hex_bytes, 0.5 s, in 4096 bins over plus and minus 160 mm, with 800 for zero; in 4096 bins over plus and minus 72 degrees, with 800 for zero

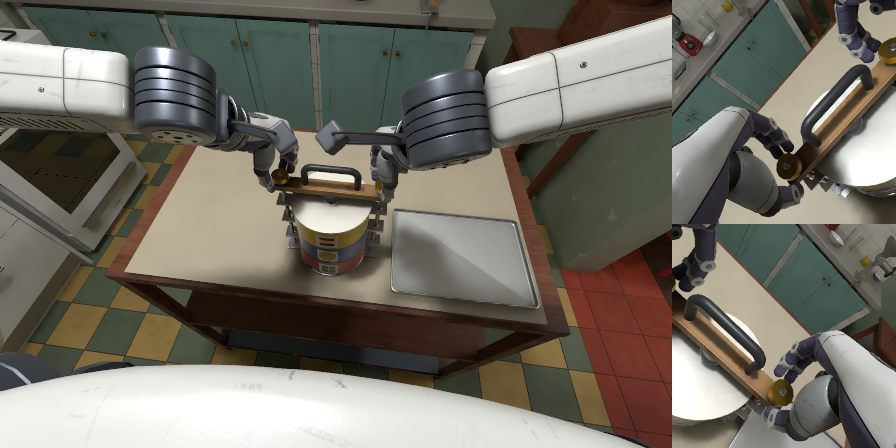R 78 361 322, 0 100 0, -5 0 100, 34, tips 15 22 124, 24 70 125, 6 71 126, -10 41 64, -22 39 57. L -96 361 344, 0 100 0, -40 0 -92, 35, tips 14 -22 125, 23 -72 126, 6 -72 125, -10 -40 66, -21 -39 60. Base. Head 7 56. Camera 603, 0 83 56, 100 0 0

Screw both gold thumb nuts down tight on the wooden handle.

80D8097F77FA7F8403C5F80583E8008017A780B8007A58018017FF80F80A7FF8147F080280C7FD80B268B5F80D7B580080184A80080083E800800800800800800800800800800800800
